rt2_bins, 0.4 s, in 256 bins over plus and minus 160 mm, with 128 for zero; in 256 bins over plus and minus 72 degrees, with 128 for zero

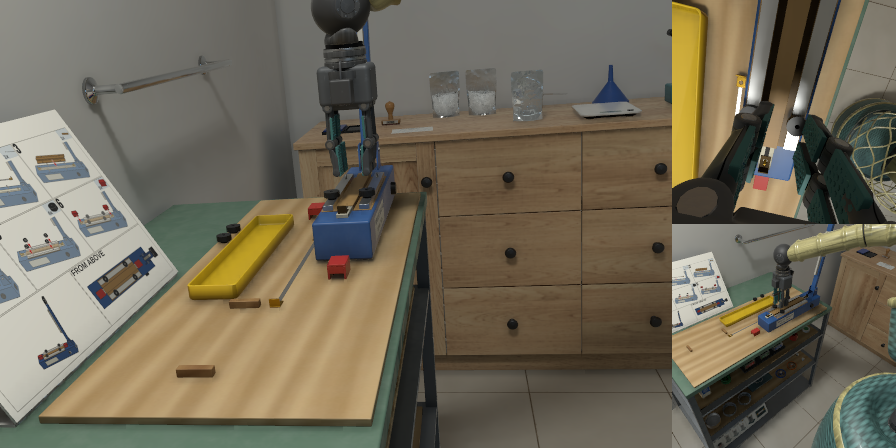R 768 -103 140, 0 0 -100, -98 -18 0, 32. Base. Camera 331 887 353, 42 -87 -28, -91 -41 -10

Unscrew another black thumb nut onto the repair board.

0 117 126 121 128 128 97 181 128 128 128
